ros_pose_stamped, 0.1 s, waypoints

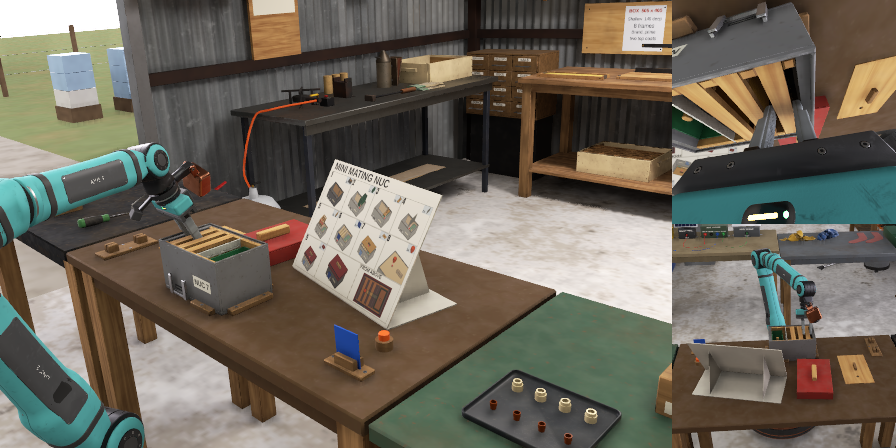R 420 91 128, 42 -3 -91, 6 100 -1, 25. Base. Camera -439 -1208 673, 68 65 -34, 67 -74 -6
pose: {position: {x: 0.4199, y: 0.0914, z: 0.1279}, orientation: {x: 0.030, y: 0.977, z: -0.010, w: 0.213}}
gripper: {position: 0.0250}
base: {forward: 0.0000, left: 0.0000, turn_left: 0.000}

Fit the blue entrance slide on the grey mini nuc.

pose: {position: {x: 0.4199, y: 0.0912, z: 0.1513}, orientation: {x: 0.031, y: 0.976, z: -0.006, w: 0.214}}
base: {forward: 0.0001, left: -0.0001, turn_left: 0.000}
